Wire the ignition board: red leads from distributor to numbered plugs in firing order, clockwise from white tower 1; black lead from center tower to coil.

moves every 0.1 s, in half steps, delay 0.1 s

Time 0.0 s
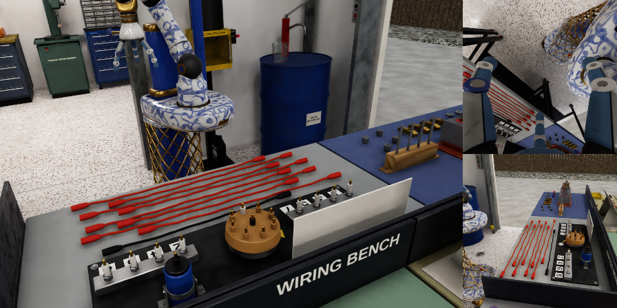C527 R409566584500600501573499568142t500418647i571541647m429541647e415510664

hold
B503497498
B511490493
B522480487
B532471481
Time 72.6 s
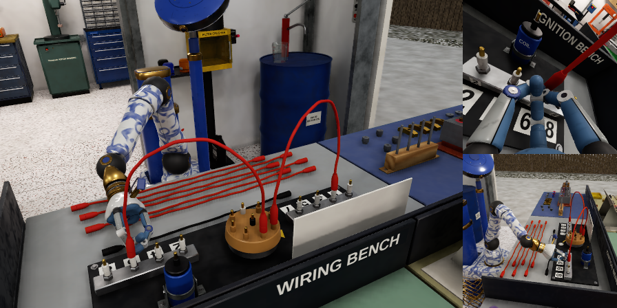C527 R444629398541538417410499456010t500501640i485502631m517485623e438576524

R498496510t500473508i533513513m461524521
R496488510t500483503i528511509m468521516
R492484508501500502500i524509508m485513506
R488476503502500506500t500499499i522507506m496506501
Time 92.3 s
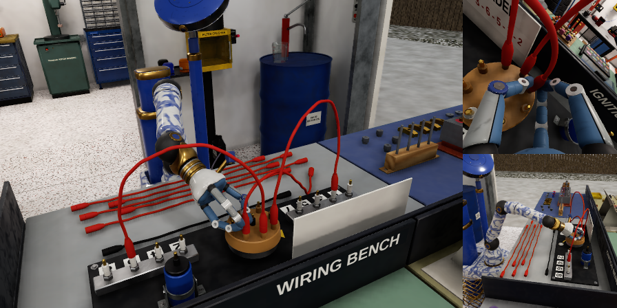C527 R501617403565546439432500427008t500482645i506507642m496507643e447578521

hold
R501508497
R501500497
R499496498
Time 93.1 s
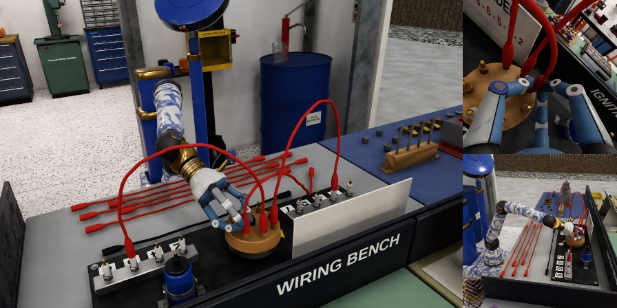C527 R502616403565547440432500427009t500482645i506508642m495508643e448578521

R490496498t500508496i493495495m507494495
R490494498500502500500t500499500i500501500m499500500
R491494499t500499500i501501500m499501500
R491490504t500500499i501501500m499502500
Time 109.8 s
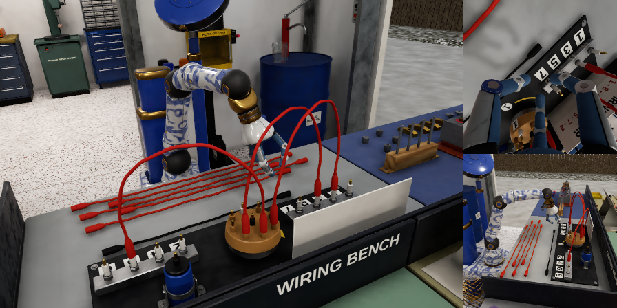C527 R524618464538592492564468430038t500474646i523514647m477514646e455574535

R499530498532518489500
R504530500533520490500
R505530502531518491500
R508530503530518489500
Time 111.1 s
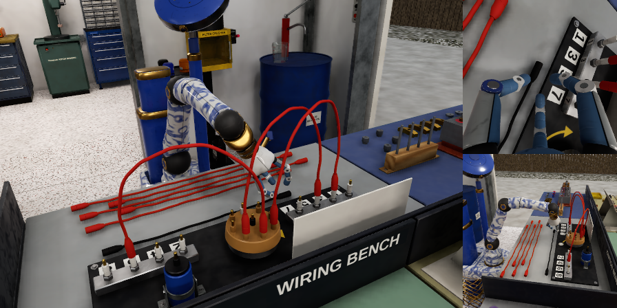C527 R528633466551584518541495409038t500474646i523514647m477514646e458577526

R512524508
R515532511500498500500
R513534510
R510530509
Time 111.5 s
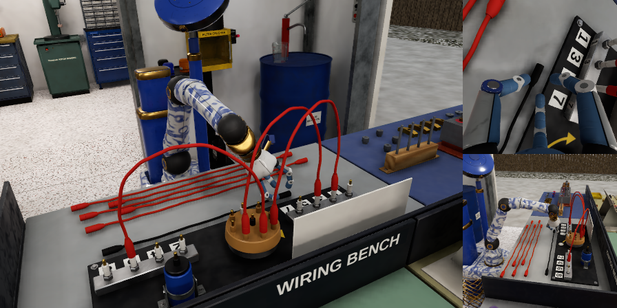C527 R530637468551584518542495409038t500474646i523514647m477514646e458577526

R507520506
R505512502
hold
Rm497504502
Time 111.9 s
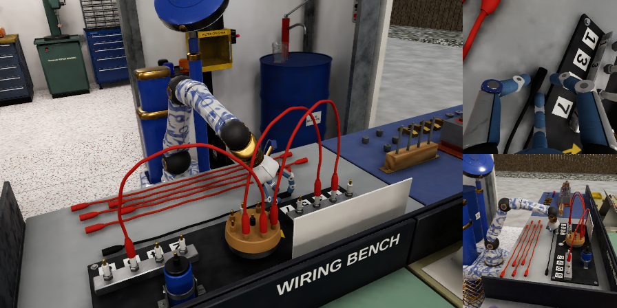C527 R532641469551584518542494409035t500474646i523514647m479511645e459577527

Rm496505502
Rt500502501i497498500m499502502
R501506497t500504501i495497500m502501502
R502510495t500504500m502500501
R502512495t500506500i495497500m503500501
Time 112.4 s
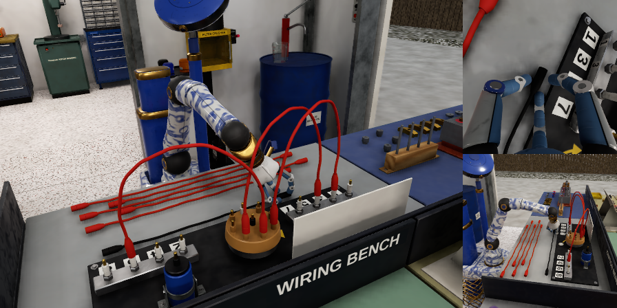C527 R532642469551584518542494409028t500476647i520512647m483509645e459577527

R505512496t500506500i495497500m502500502
R504514498t500505500i495497500m501501502
R504514498t500500499i495497500m495503503
Ri495497499m494503502
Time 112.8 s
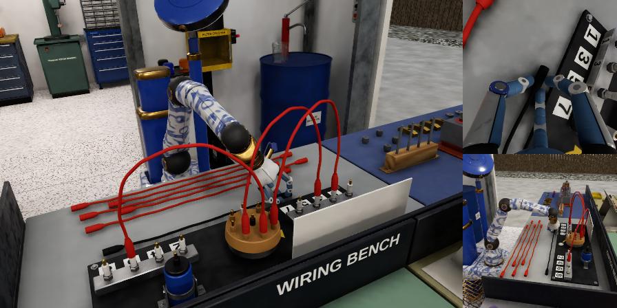C527 R532643468551584518542494409017t500481647i515509647m490507644e459577526

Rt500502499i499499499m496501502
Rt500514494i486491491m509494495
Rt500525488i474484480m521487485
Rt500531481i468480471m529482474
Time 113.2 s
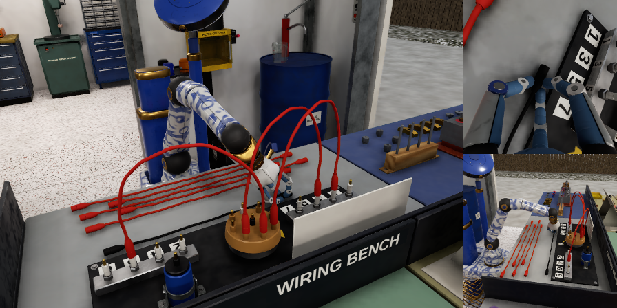C527 R532643468551584519542495409011t500482645i509508645m492507643e459577526

Ri475479475m527481475
Rt500529482i478478477
Ri474480474m526482476
hold
hold
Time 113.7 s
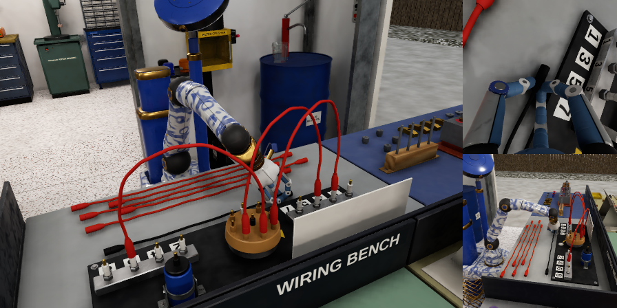C527 R532643468551584519542495409007t500483645i504508643m494506642e459578525

R503496497
R503482497
R502460499493496503500
R498444501488492507500t500527484i478481478m525484478
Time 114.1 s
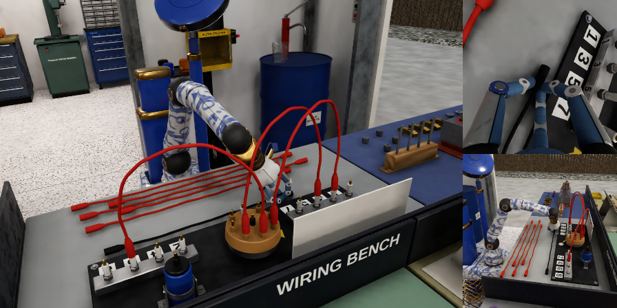C527 R533642468551584519542495409007t500483645i503508643m493506643e459578525

R495436498479488513500t500521489i484484485m519487485
R489432494474486515500t500522488i483484484m520487484
R481434491470484517500t500525485i480482480m523485480
R473438488469484520500t500528483i477480477m526483477
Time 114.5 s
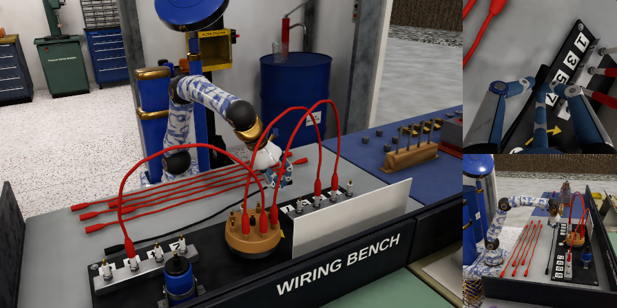C527 R531630467542590511550487414007t500483645i503508643m493506643e459577528

R468444485470484521500t500529482i476480475m527483475
R462448483471484519500
R459450480471484519500t500529482
R456450479469484520500
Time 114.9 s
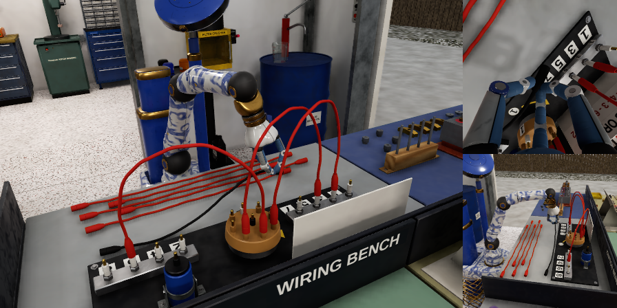C527 R524618464529595495562477425007t500483645i503508643m493506643e459576531

R458454479469484520500
R458454477471484519500
R460456472472484521500
R463460464470484521500
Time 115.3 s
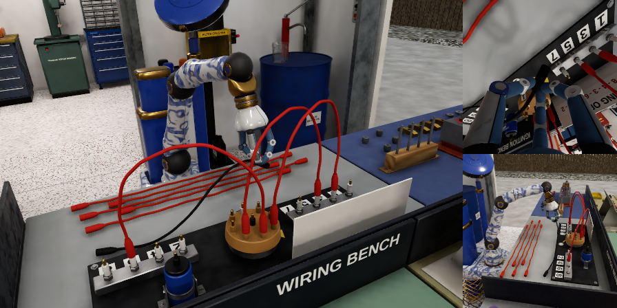C527 R515607459518596477574471439007t500483645i503508643m493506643e457574535

R470466456469484520500
R475470447469484520500
R484480442469484520500
R493488438469484520500
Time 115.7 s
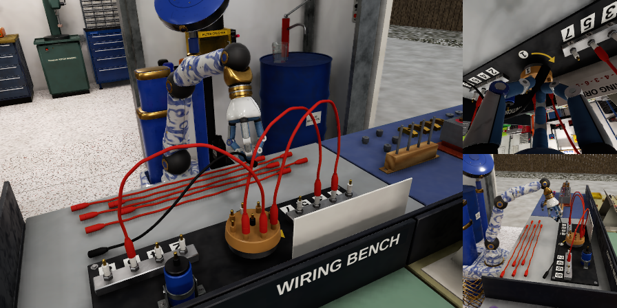C527 R508600449508591458585471455007t500483645i503508643m493506643e457574535

R500496435469484520500
R506502432468484518500
R509508433468484518500
R508512438470484517500
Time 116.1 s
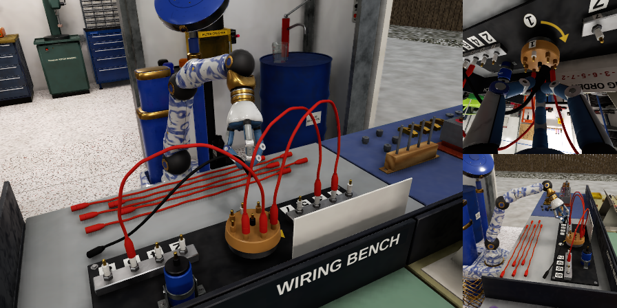C527 R507598435502580440593476472007t500483645i503508642m493506643e459575533

R507522440471484519500
R504530444471484519500
R503534455476486515500
R501534467482490510500
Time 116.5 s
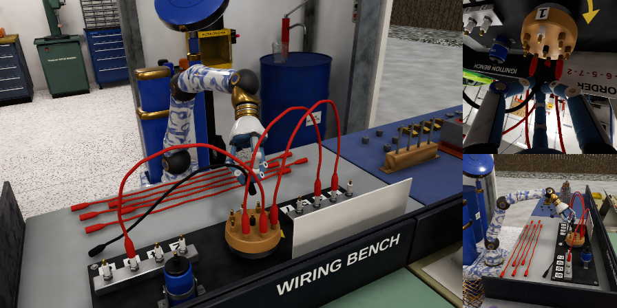C527 R508602421500566425598485487007t500483645i502508642m493505643e460576532

R501530476489496505500
R501522482t500527484i479481478m525484478
R501512491t500522488i485484485m519488485
Rt500521489i485484486m519488486
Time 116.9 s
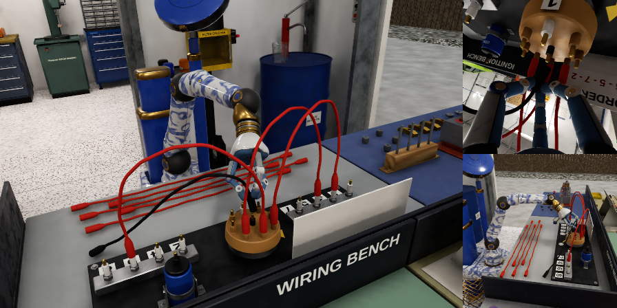C527 R508608415500560420599489492007t500483645i502508642m493505643e460576532

hold
hold
hold
hold
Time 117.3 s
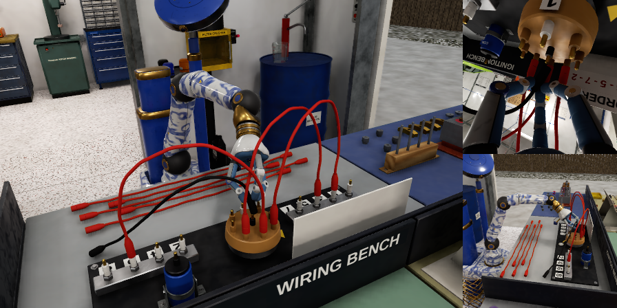C527 R508608415501560420599489492008t500483646i502508642m492505643e460576531

hold
hold
R503500501498502512500
R505504502497504523500
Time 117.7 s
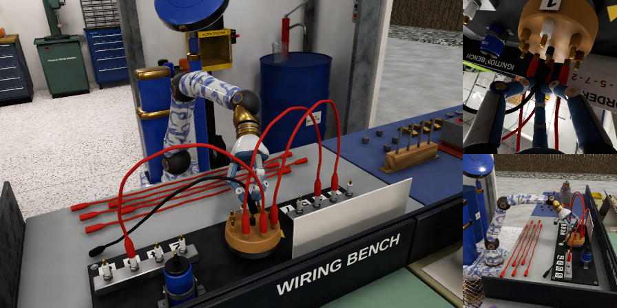C527 R508608415500560420599489492008t500483646i502508642m492505643e460576531

R510506504495504530500
R509504505495504528500
R506506504496504517500
R503510501499502507500
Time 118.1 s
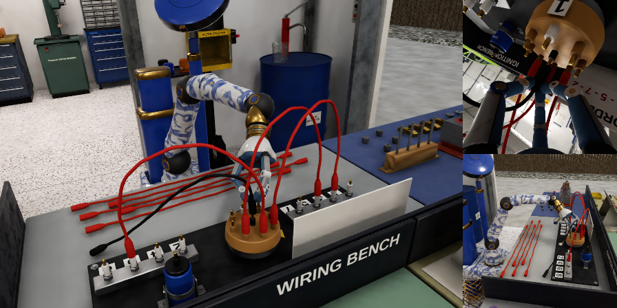C527 R509609416487556418599508489008t500483646i502508642m492505643e465578530

R499512498
R499514498
R500514500
R500514500t500524487i484484485m522487484
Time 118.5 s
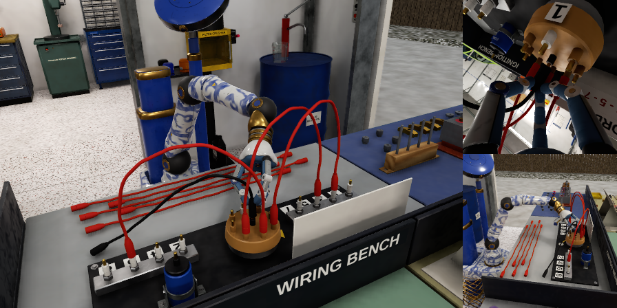C527 R509611416485555418599510489008t500483646i502508642m492505643e466578530

R500518500t500526485i481482481m525486480
R502520499t500529482i479480477m528484476
R504524498t500530481i478480476m529484474
R503526497
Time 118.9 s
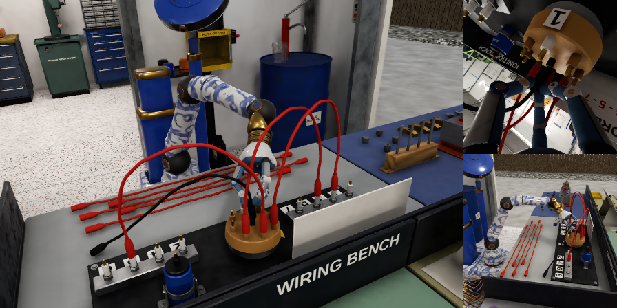C527 R509613416485555418599510488008t500482646i500508641m491504643e466578530

hold
R503518497
hold
hold
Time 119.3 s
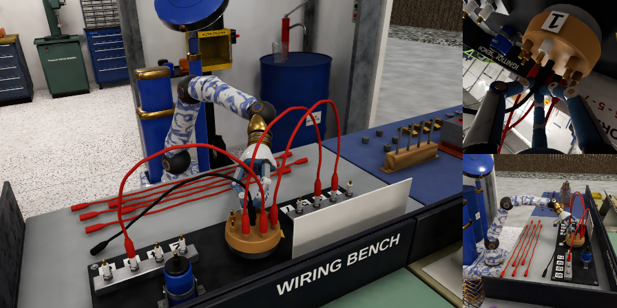C527 R509614416485554417599510489008t500483646i499508641m490504643e466578530

R503510497
R503502497
R503498497
R503496497
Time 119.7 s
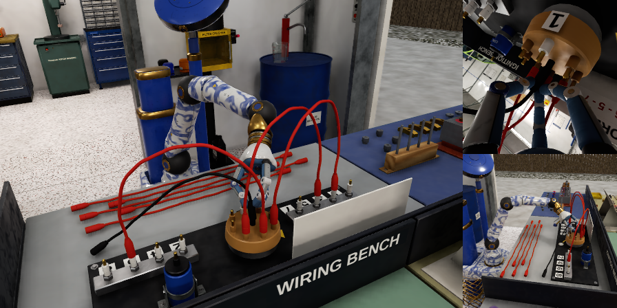C527 R509613416485555418599510488007t500483646i500508641m491504643e466578530

R504496498
hold
R502496499
hold
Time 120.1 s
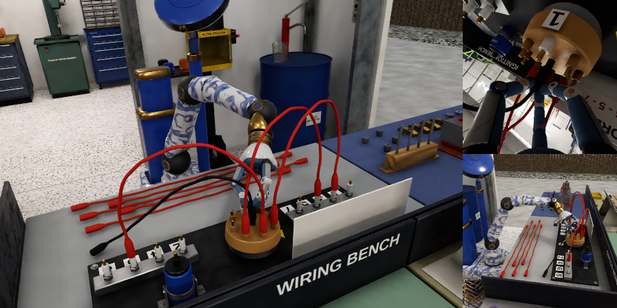C527 R509613416485556418599510488007t500483646i500508641m491504643e466578530

hold
hold
hold
hold
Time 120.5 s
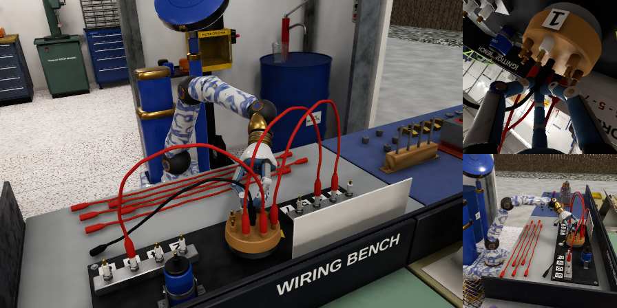C527 R509613416485556418599510489007t500483646i500508641m491504643e466578530

R495496498
R488494497499500498500t500524486i484484484m523488482
R488494497t500508495i502494497m506498495
R490494498499500498500t500493500i519504504m489507502
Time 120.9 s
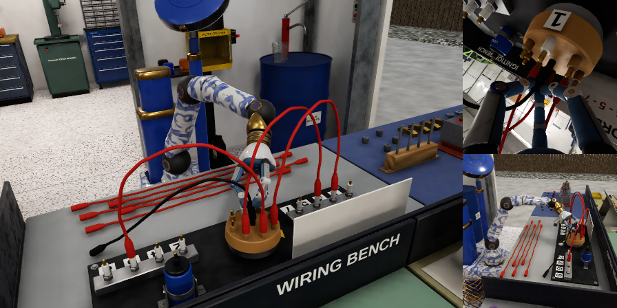C527 R508613416485556418599509489008t500483646i500509641m491505643e466578530

R493490503t500489501i522505505m486508503
R497486512t500488502i522504506m486508504
R500478522t500494501i517502503m492504502
R504470531t500499501i507500502m497502501
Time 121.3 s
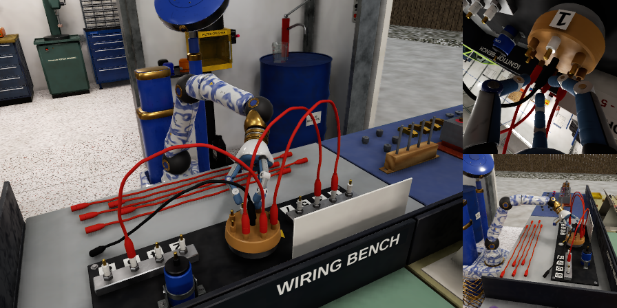C527 R507611417486556418599509489036t500473646i522514646m478513646e465577531

R496462541503508492500t500501500i501500500
R484458550506514484500i498499500
R463466551510520478500
R444476548511524476500
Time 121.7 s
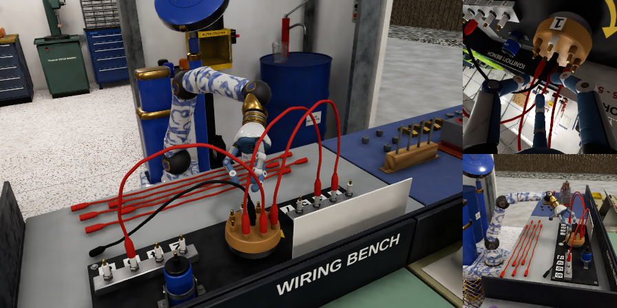C527 R505603426485559421598502482039t500473647i525514647m476514647e461575535

R431486542513526475500
R425490538512526473500
R422496531512526473500
R417498524512526473500
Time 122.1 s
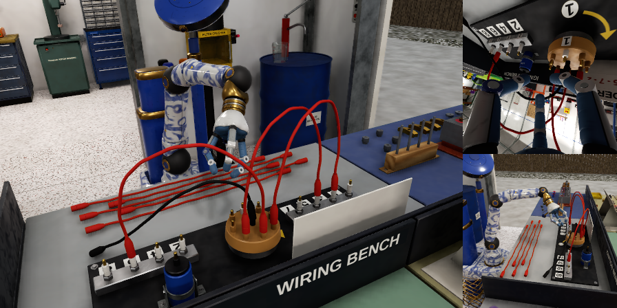C527 R491600435484568429592485464039t500473646i524514647m476514647e453572542

R416502516513526475500
R414504508513526475500
R416506497513526475500
R415506490512524473500
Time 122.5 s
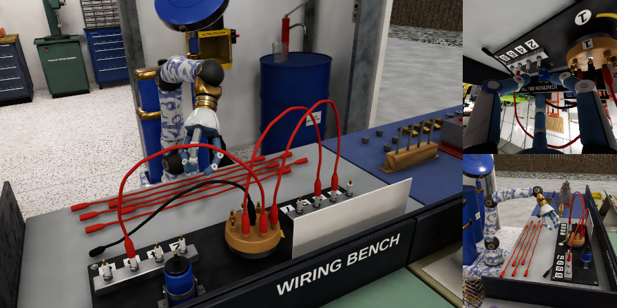C527 R473601439485577438580472446039t500473646i524514647m476514647e445571547

R417510483512524473500
R415512480512526473500
R417514474513526475500
R417512474513526475500
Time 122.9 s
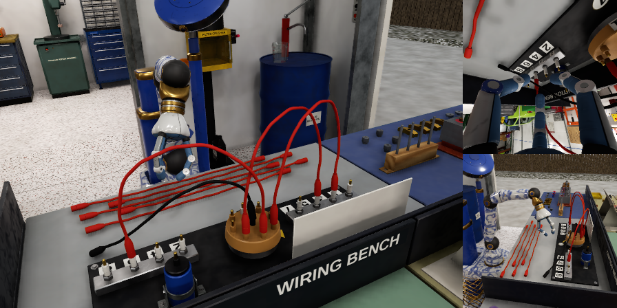C527 R456604435491585448562464430039t500473646i524514647m476514647e444571546

R417512474511524474500
R416514477511526474500
R416514477511526474500
R419514474511524474500
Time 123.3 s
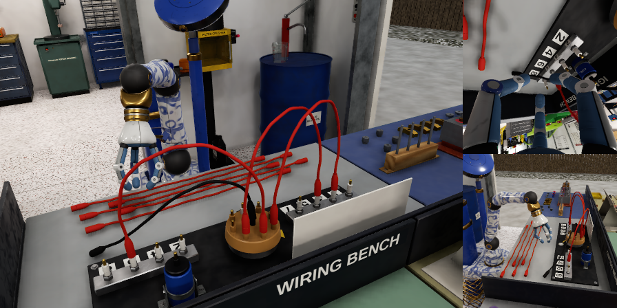C527 R439607431499590456540460417039t500473646i524514647m476514647e444572537

R417514474511524474500e496522430
R418514476513526475500e488528425
R418514476513526475500e473532422
R417518474511526474500e456538423
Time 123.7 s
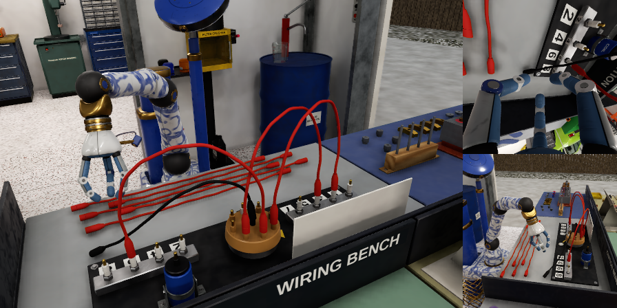C527 R422609426510593464516463409039t500473646i524514647m476514647e443577523

R425528471511524474500e449544426
R435538469511524474500
R460552467511524474500
R487558469510522476500
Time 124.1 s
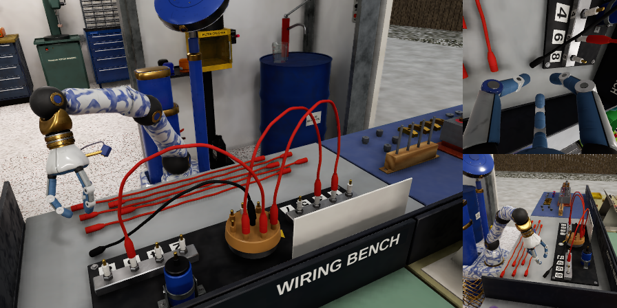C527 R407616420521593469492470405039t500473646i524514647m476514647e433586507

R507556475506516482500
R514548481504512490500
R516534487502506495500
R512526488
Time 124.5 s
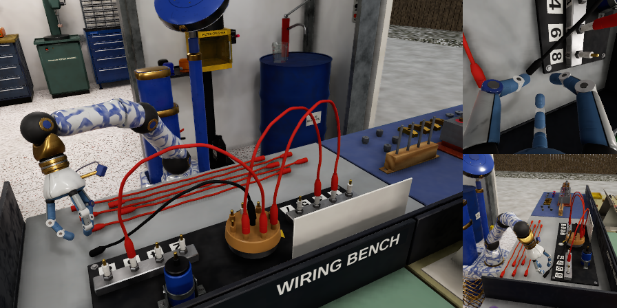C527 R408627415529591471479476405039t500473646i524514647m476514647e430590501

R507514495
hold
R500500500
hold
R500502500500502500500
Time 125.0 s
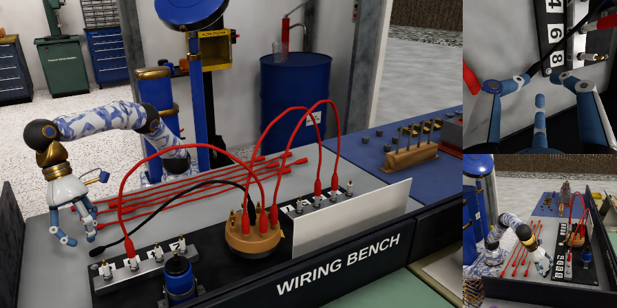C527 R410630414529591470478476405039t500473646i524514647m476514647e431590501

R504508498502510504500
R508516494503520507500
R512522493502526510500
R510526493503528512500
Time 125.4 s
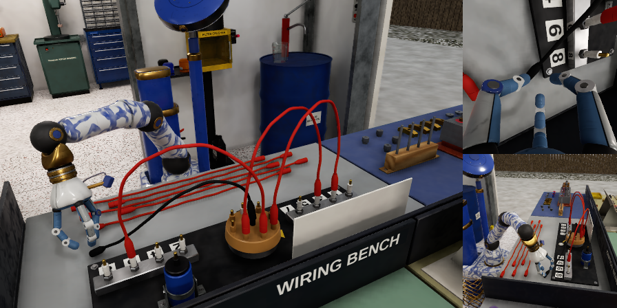C527 R411632413523592469470477407039t500473646i524514647m476514647e434589502

R511528495502524510500
R507526497503518507500
R504522498
R502518499501502502500
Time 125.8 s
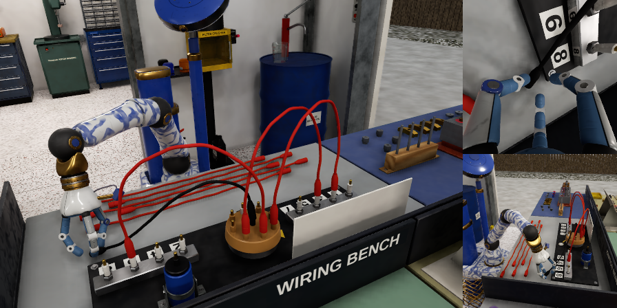C527 R412638412513594468458476413039t500473646i524514647m476514647e440587504

hold
hold
hold
R500500500t500501500i498499500m502499500
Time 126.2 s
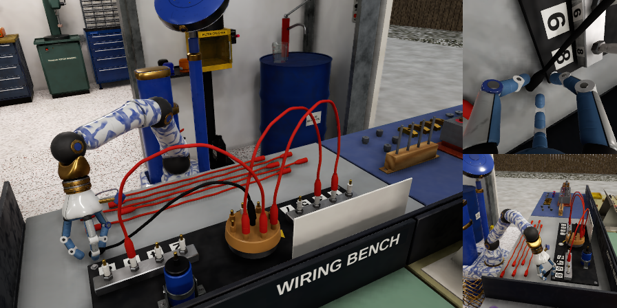C527 R412640412512594468458476413039t500473646i524514647m476514647e441587504

Rt500505500i495497500m505497500
hold
Rt500505500i495497500m505497500
Rt500505500i495497500m505497500
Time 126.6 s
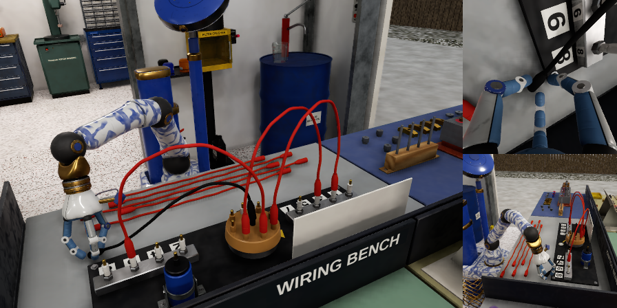C527 R412640412512594468458476413029t500477646i520511647m480512647e441587504

Rt500505500i495497500m505497500
Rt500505500i495497500m505497500
Rt500499500i499500499m505497500
Rt500504498i494497497m504497498
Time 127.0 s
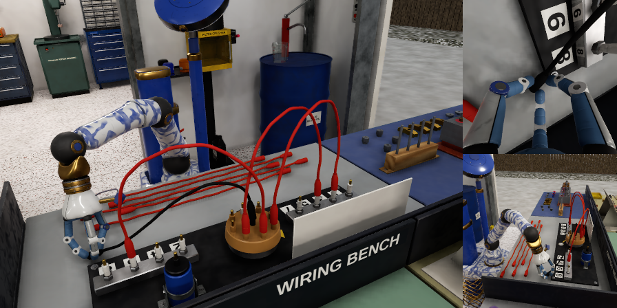C527 R412640412512594468458476413021t500481647i516510648m486509647e441587504

Rt500516492i480488488m518489489
Rt500528484i469481477m529482476
Rt500532480i468478472m531479471
Rt500531479i473480473m526480473
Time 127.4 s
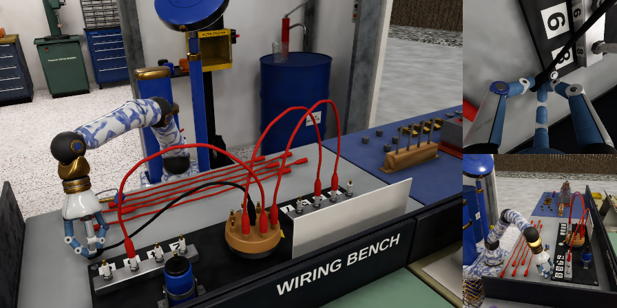C527 R412640412512594468458476413008t500483646i506508643m496508643e441587504

Rt500529481m525480474
Rt500528482
Rt500524486i476481479m521482480
Rt500522488i478482481m519483482
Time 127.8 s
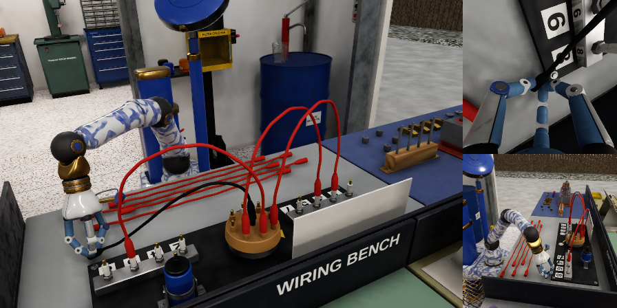C527 R412640412512594468458476413007t500485645i507508644m497508643e441587504

Rt500525485i475481477m522481478
Rt500528483i472479473m525479475
hold
hold
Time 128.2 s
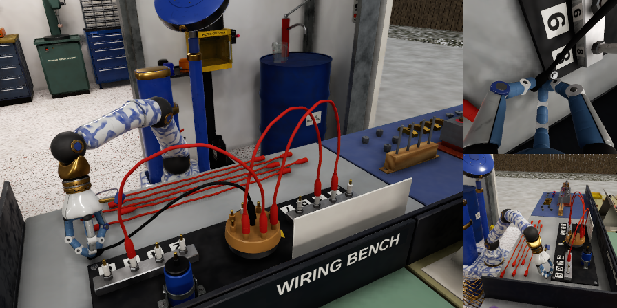C527 R412640412512594468458476413007t500485645i507508644m497509643e441587504

hold
hold
hold
R500488500
